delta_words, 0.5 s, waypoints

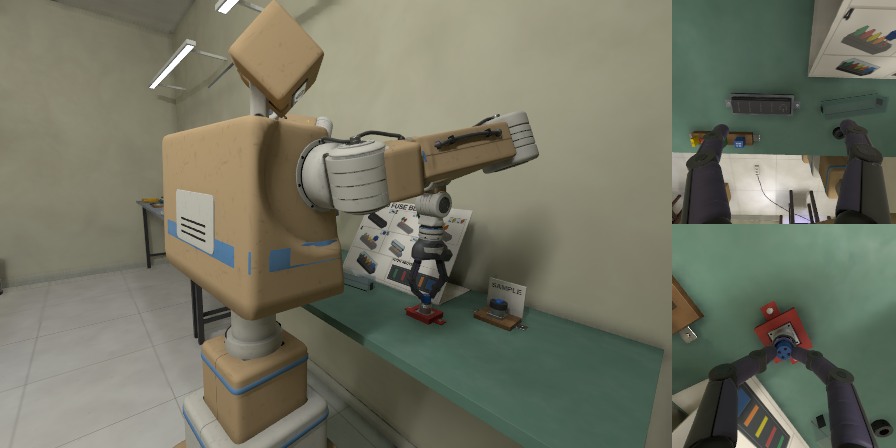R 244 305 746, 0 100 0, -98 0 -18, 15, tips 0 -16 145, 0 15 146. L -47 141 1150, 0 100 0, 69 0 -72, 126, tips 0 75 146, 0 -74 147. Base. Camera 1168, 0 17 99, 100 -2 0

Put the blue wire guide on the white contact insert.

R down 6 close 14t500508497i500488496 L right 0 B500500500
